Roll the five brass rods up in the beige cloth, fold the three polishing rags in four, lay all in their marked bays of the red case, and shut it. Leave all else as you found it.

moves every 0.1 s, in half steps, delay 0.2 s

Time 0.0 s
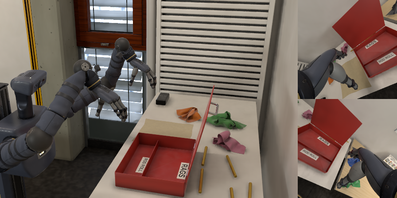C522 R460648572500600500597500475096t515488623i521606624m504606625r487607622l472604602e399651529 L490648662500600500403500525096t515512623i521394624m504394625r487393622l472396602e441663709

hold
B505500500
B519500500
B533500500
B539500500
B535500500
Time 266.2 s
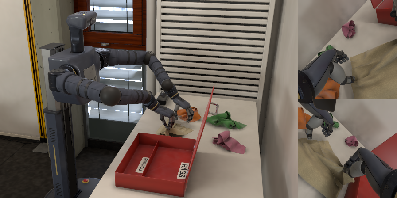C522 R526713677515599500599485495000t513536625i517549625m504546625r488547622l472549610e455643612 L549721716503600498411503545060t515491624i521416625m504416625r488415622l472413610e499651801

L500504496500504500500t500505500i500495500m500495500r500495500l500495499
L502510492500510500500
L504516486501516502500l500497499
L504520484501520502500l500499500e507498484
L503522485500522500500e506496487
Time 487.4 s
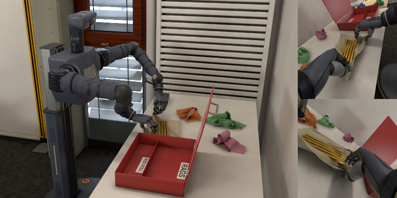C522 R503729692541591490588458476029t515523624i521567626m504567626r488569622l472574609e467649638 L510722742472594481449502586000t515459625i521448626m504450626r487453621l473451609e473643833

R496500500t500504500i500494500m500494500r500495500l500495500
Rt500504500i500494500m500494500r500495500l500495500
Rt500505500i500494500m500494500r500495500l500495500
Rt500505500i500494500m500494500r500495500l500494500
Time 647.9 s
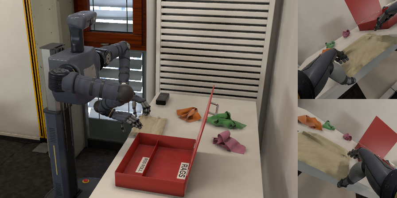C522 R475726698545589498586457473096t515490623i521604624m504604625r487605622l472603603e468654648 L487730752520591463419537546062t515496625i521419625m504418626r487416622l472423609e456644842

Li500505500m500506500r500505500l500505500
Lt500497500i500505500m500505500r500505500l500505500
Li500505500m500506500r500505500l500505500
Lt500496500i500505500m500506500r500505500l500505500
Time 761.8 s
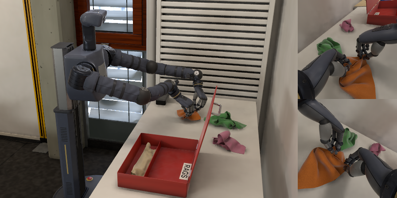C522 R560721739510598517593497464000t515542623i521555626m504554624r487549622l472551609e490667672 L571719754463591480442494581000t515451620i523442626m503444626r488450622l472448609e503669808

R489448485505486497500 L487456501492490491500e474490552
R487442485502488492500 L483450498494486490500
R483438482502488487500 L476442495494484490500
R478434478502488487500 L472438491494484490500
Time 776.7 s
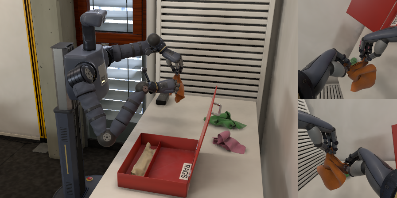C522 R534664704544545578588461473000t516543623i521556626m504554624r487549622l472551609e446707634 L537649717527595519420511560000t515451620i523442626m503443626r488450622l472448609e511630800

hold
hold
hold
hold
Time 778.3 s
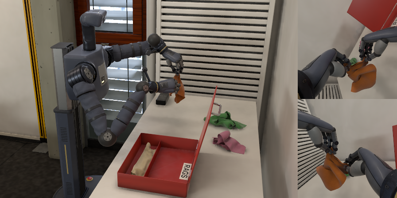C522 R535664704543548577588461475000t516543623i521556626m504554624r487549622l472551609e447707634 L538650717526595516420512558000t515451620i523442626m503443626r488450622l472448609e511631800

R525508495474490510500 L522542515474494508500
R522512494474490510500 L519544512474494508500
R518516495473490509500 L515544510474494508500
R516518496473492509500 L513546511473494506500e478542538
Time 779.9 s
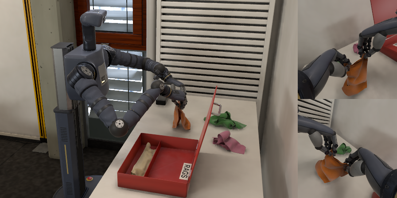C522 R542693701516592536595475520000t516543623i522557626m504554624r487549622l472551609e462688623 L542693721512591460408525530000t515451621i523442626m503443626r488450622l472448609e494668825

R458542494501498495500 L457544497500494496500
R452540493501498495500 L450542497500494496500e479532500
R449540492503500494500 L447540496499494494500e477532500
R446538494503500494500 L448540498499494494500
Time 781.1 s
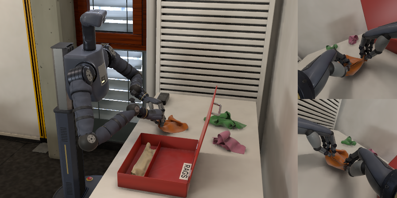C522 R512719698527588538590463522000t516543623i522557626m504554624r487549622l472551609e427702615 L512719719525587457409536520000t515451621i523442626m503443626r488450622l472448609e477691825

R483508498e460516523 L484510500
Re486506508
L503502501502500499500
hold
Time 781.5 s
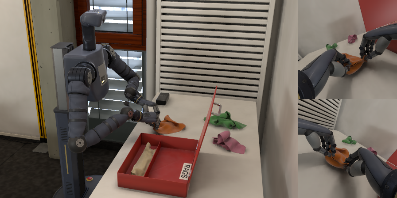C522 R506722698529587539590461520000t516543623i522556626m504554624r487549622l472551609e412710623 L506722718527586456409538518000t515451621i523442626m503443626r488450622l472448609e472695825

hold
hold
Lt502499499i498507497m501502498r500495500l499496501
R501498497 Lt501513503i498497499m501494499r499486500l499487501
Lt500523504i498489499m501488499r500483500l500484500
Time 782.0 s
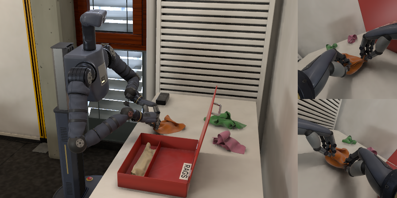C522 R506722698529588539590461520000t516543623i522557626m504554624r487549622l472551609e412710623 L506722718527586457409538519000t515451621i523442626m503443626r488450622l472448609e472695825

Lt500524504i499489500m501488500r500488500
L500500500i500491500r500491500l501493499
Lt500506500l500495500
Lt500501500
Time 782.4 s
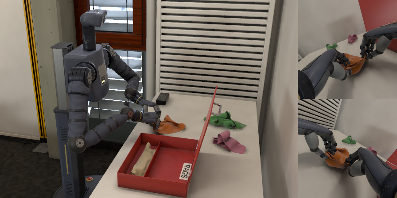C522 R506722698529588539590461520000t516543623i521556626m504554624r487549622l472551609e412710623 L506722718527586457409538518022t515470624i521434625m504433625r487435622l472433610e473695825

Ll500498500
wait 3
L498498501
hold
hold
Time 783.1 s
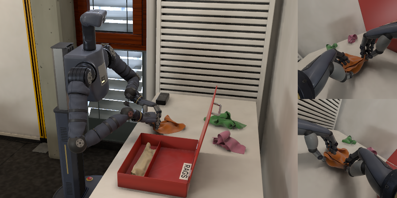C522 R506722698529587539590461520000t516543623i521556626m504554624r487549622l472551609e412710623 L506722718527586457409538519031t515476625i521430625m504430626r487430622l472428609e473695825

hold
L501494502499500503500t500507500i500493500m500493500r500493500l500493500
L502486503501502506500
L504478507503504510500
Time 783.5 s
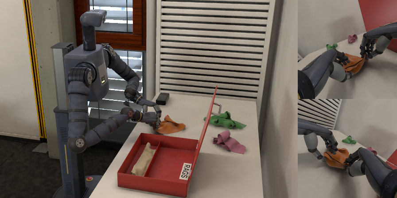C522 R506722698529587539590461520000t516543623i521556626m504554624r487549622l472551609e412710623 L506722719527586457409538519031t515476625i521430625m504430626r487430622l472428609e472695825

L506474510505504513500
L506474515506504515500
L507476517507504512500
L517480522509502511500
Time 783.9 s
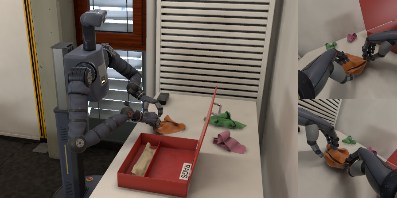C522 R506722698529587539590461520000t516543623i521556626m504554624r487549622l472551609e412710623 L507717720519589459407530522044t515483625i521423625m504423626r487423622l472422609e476691827

L526482529511500512500
L537484536514496513500
L542486538514496513500e521454516
L542490541513496511500e515456519
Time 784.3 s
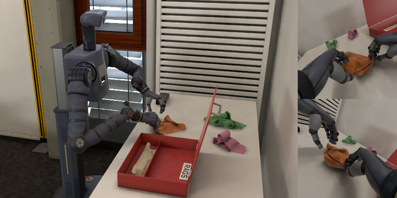C522 R506722698529587539590461520000t516543623i521556626m504554624r487549622l472551609e412710623 L511713726510593466405519524045t515483625i521423625m504423626r487423622l472422609e480684830

L540494542511494507500
L537496541510488506500
L534498540509486504500
L532502539506484503500
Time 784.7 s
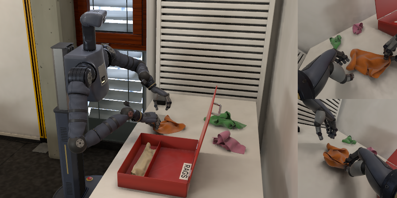C522 R506722698529587539590461520000t516543623i521556626m504554624r487549622l472551609e412710623 L520711736504597475403510521045t515483625i521423625m504423626r487423622l472422609e483675833

L529504539505484501500
L523506533505488501500
L518504524504492500500
L510502513
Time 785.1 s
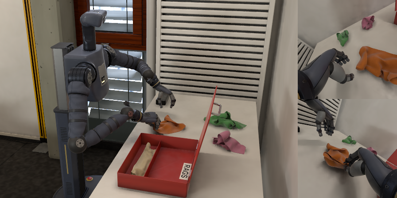C522 R506722698529587539590461520000t516543623i521556626m504554624r487549622l472551609e412710623 L527712745505598480401507510045t515483625i521423625m504423626r487423622l472422609e482672836

hold
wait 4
L499500498
hold
L499500498
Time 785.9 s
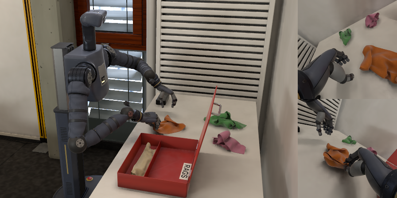C522 R506722698529587539590461520000t516543623i521556626m504554624r487549622l472551609e412710623 L529712747505598482401507508045t515483625i521423625m504423626r487423622l472422609e481672837

hold
hold
L501504490501498502500t500504500i500497500m500497500r501496500l500496500
L501510481t500510500i500490500m500490500r501490500l501493500
R500500500 L502516471500498500500
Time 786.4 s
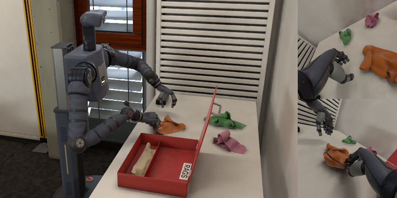C522 R506722698529587539590461520000t516543623i521556626m504554624r487549622l472551609e412710623 L528713747505598482401507508045t515483625i521423625m504423626r487423622l472421609e481672836

L501520465501496502500e521520467
L501522469501496502500
L500522477l500499500
L498526485500498500500
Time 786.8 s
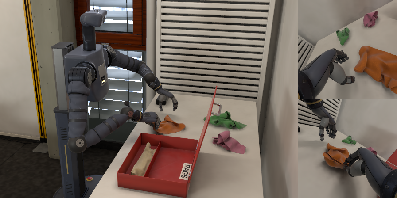C522 R506722698529587539590461520000t516543623i521556626m504554624r487549622l472551609e412710623 L529716740504598483400505505064t515492625i521414625m504414626r488413622l473415609e485676830

L499526489l500499500
L500526491l500498500
L500526491
L499526494
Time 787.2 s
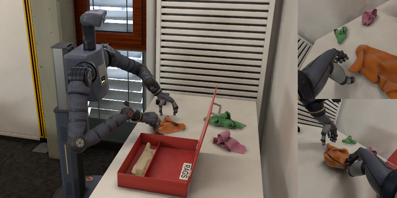C522 R506722698529587539590461520000t516543623i521556626m504554624r487549622l472551609e411710623 L529722737505598483400505504064t515493625i521414625m504413626r488413622l473413609e486680826

L500526496
L499522498
L499516498
hold
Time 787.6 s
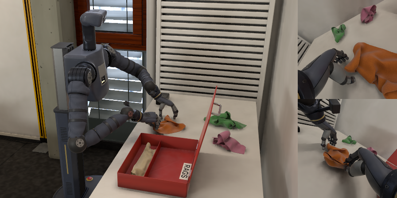C522 R506722698529587539590461520000t516543623i521556626m504554624r487549622l472551609e412710623 L529728735504598483400505504064t515493625i521414625m504413626r488413622l473412609e485683825

L500502500
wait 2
Lt500492500i500509500m500508500r500508500l500508500
Lt500489500i500512500m500512500r500511500l500512500
Lt500489500i500512500m500512500r500511500l499511500
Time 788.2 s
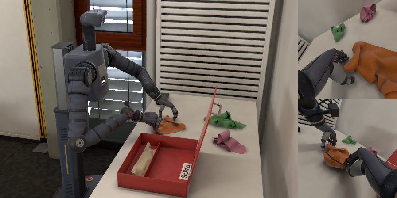C522 R506722698529587539590461520000t516543623i521556626m504554624r487549622l472551609e412710623 L529729735505598483400505504064t515493625i521414625m504414626r488413622l473412609e485684825

Lt500490500i500512500m500513500r500512499l499510500
Lt500490500i500512500m500513500r500513499l500511500
Lt500490500i500512500m500513500r500513500l500511500
Lt500489500i500511500r500512500l500512500
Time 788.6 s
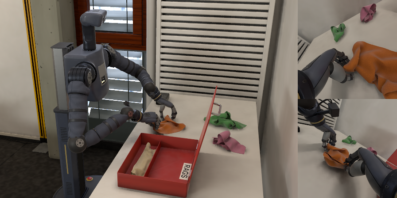C522 R506722698529587539590461520000t516543623i521556626m504554624r487549622l472551609e412710623 L529729735505598483400505504036t515480625i521429625m504429626r488428622l472427610e485684825

Lt500488500i500506500m500506500r500505500l500506500
Lt500499499i500501499m500502499r500507500l500507500
Lt502484495i499510497m500508498r500507500l500507500
Lt504471486i499519493m501512495r500508500l500508500
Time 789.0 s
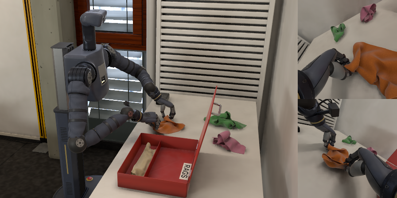C522 R506722698529587539590461520000t516543623i521556626m504554624r487549622l472551609e412710623 L529729735505598483400505504012t515467625i521441626m504440626r488441622l472439610e485684825

L499500498t505463481i499523491m501513495
Lt504471484i499518492
Lt504477488i499516493m500505498r500502500
L500502500t505482492i502514495m500504499l500502500
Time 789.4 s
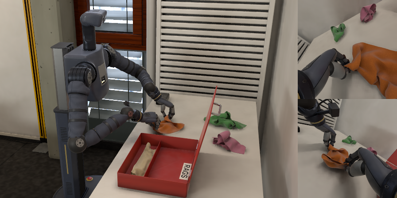C522 R506722698529587539590461520000t516543623i521556626m504554624r487549622l472551609e412710623 L529729735505598483400505504000t514457621i519445624m505449623r488448622l472447610e485684825

Lt504488496i503511497m500503500r500502500
L500500500t502494499i500509498m500502500r500502500l500502500
Lt502496500i501507498r500502500l500502500
Lt501498500i500506498m500502500r500502500
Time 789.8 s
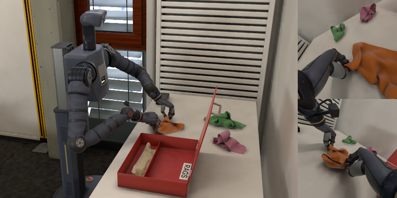C522 R506722698529587539590461520000t516543623i521556626m504554624r487549622l472551609e412710623 L529729735505598483400505504000t514457622i520446625m504449624r488450622l472449610e485684824

Lt501499500i500505498
Lt500501500i500504499m500501500
Lt501497499i500505498m500502499
Lt502489496i499509497m500504498
Lt503481492i499512495m500506497
hold
Li499512495
hold
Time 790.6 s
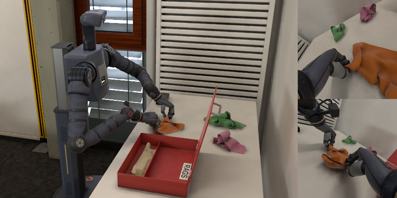C522 R506722698529587539590461520000t516543623i521556626m504554624r487549622l472551609e412710623 L529729735505598483400505504000t515459623i521448625m504450625r488453622l472450610e485684824

Li498513495
Lt502482493
hold
Lm501505498
Lt503482492i499514494
Lt503481492m501506497
hold
hold
Lm500506497
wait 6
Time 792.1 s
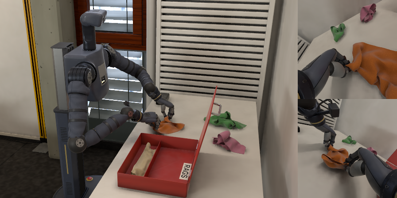C522 R506722698529587539590461520000t516543623i521556626m504554624r487549622l472551609e412710623 L529729735505598483400505504000t515458623i521448626m504451625r488453622l472450610e485684824

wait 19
L504496500498504501500
L512490500498510501500
L517486502498514501500
L523484503496518500500
L527484503496520500500
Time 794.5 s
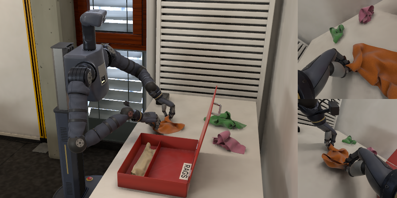C522 R506722698529587539590461520000t516543623i521556626m504554624r487549622l472551609e412710623 L530728735503598482401505509000t515458623i521448626m504451625r488453622l472450610e485683825

L526486501498520501500
L526488501497520499500e509472511
L527492503496520500500
L527494503497520502500
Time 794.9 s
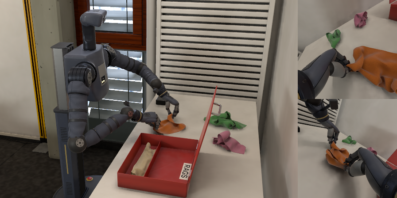C522 R506722698529587539590461520000t516543623i521556626m504554624r487549622l472551609e412710623 L536725735500598479403505524000t515458623i521448626m504451625r488453622l472450610e486678828

L527492503498520501500
L528494505498518501500
L528496505497518502500
L524496502496514500500
